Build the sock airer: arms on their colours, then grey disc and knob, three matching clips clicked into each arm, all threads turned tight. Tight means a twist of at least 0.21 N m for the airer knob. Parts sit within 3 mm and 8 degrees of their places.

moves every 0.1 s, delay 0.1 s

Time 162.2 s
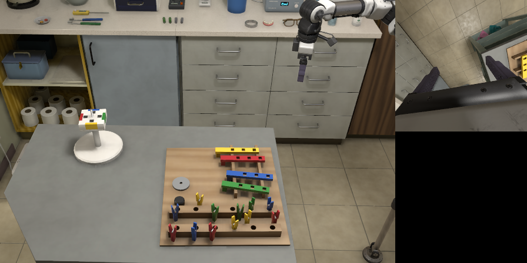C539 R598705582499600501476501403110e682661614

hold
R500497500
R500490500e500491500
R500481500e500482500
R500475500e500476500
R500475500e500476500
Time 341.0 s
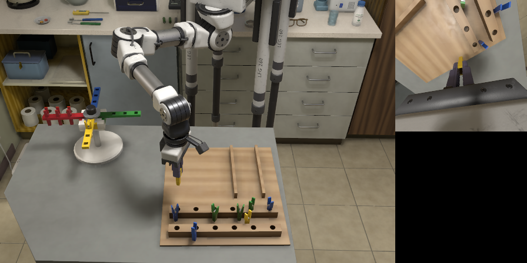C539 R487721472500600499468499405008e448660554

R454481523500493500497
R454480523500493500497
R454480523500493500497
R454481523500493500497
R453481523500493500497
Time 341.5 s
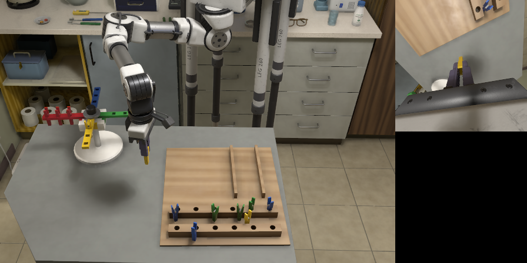C539 R463710484500600500481500402008e439656571

R453480523501493500497
R453480523501493500497
R454481523500493500497
R454481524500493500497
R453482524500493500497
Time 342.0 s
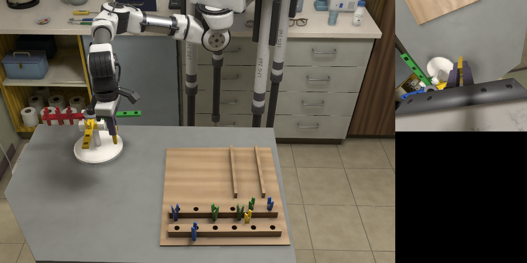C539 R439700496500600500494500400008e435654586

R456487522500492500497
R460497519500492500497
R471506514500494500497
R485512508501498500497
R496511502501500501497
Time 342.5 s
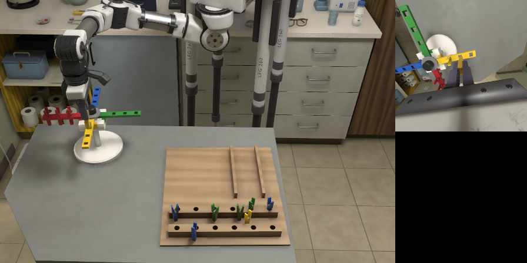C539 R418696507501600500506499400008e433654594

R501507500500500501497
R501502500500500500497
R500501500500500500497
R500500499500500500497
R500500499500500500497
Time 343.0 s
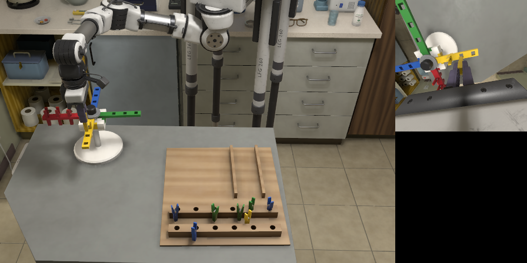C539 R417699507500600500507500400008e433656595

R500500500500500500497
R500500500500500500497
R500500500500500500497
R500500500500500500497
R500500500500500500497
R500503500500500500497
R499508500500501500497
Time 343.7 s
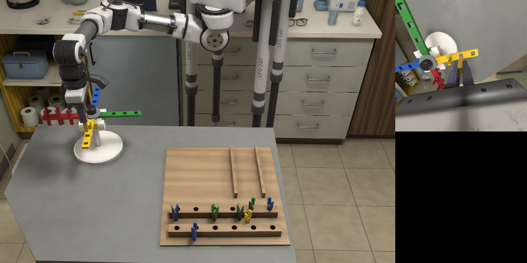C539 R417699507500600500507500400008e433656595

R499511500500501500497
R499512500500501500497
R499510500500500500497
R500509501500500500497
R500506501500500500497
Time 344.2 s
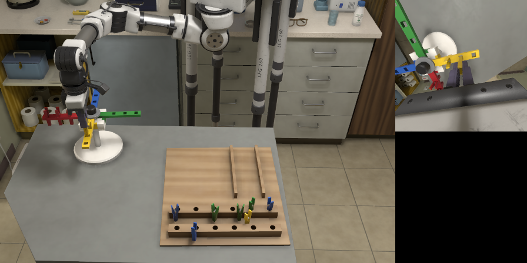C539 R417705507500600500506500400008e432658595

R500503500500500500497
R500501499500500500497
R500500499500500500497
R500500500500500500497
R500503500500500500497
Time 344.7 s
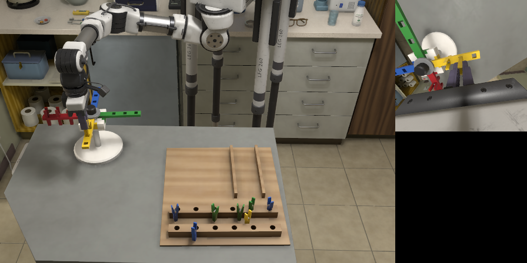C539 R417706507500600500506500400008e432659595

R500510500500500500497
R500515500500500500497
R500517501500500500497
R500515501500500500497
R500513500500500500497
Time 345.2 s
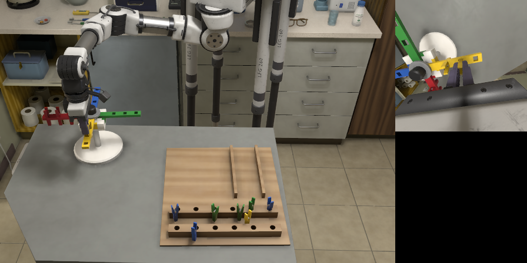C539 R417712507500600500506500400008e431661596

R500511499499500500497
R501513500500500500497
R500515500
R500515500501500500497
hold
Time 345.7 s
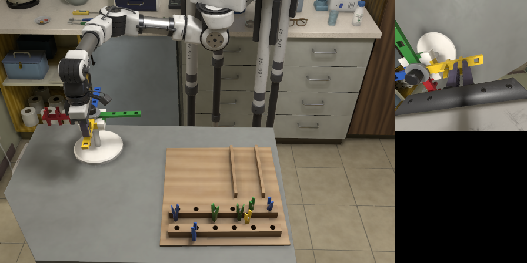C539 R417714507499600499506500400008e431663596

hold
R500506500
R500499500
R500498500
R500497500500500499500
R500497500500500499497
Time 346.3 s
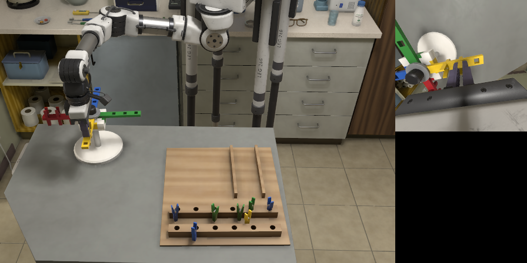C539 R417714507499600500506500400008e431662596

R500498500500500499497
R501498500501500500497
R501498500501500499497
R501498500501499499497
R500498500500499499497
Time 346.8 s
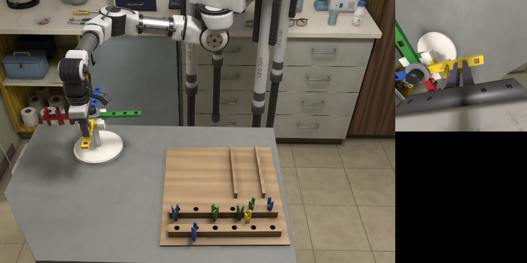C539 R417714507500600500505500400008e431662596

R500498500500500500497
hold
R500498500501500499497
R500498500501500499497
R501498500501500499497
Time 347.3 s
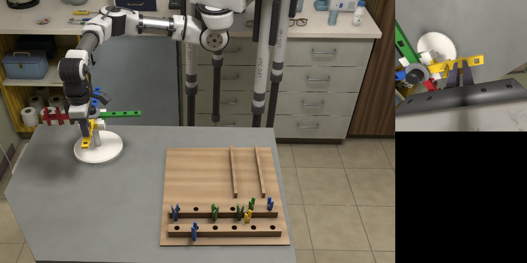C539 R417713507500600500506500400008e431662597

R501498500500500499516
R501499500
hold
hold
R500501500501500500500
hold
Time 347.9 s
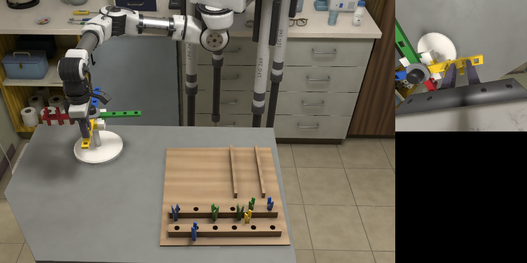C539 R417713507500600499506499400024e431662596

hold
hold
R500491500
R501480499500499500500
R509469495500496500500
